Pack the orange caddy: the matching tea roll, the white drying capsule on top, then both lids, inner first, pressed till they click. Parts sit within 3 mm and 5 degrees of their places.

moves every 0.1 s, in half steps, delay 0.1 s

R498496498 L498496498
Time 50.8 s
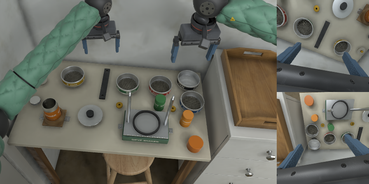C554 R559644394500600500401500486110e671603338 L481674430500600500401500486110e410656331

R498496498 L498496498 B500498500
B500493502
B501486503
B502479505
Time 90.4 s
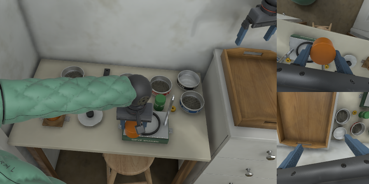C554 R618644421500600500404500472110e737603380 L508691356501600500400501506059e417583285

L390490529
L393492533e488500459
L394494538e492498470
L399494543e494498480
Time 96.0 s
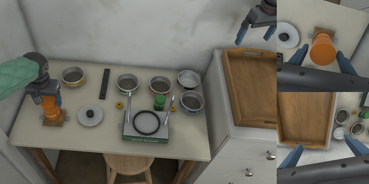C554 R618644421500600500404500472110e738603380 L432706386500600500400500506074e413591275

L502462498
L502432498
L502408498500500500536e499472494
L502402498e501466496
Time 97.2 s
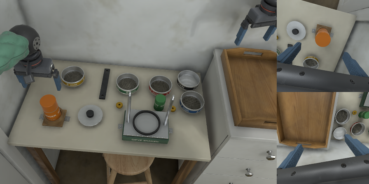C554 R618644421500600500404500472110e737603380 L432680386500600500400500506110e411583267

hold
hold
hold
hold
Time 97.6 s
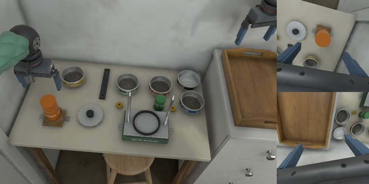C554 R618644421500600500404500472110e737603380 L432680386500600500400500506110e411583267

hold
hold
hold
hold
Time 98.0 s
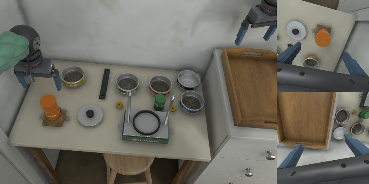C554 R618644421500600500404500472110e737603380 L432680386500600500400500506110e411583267

done
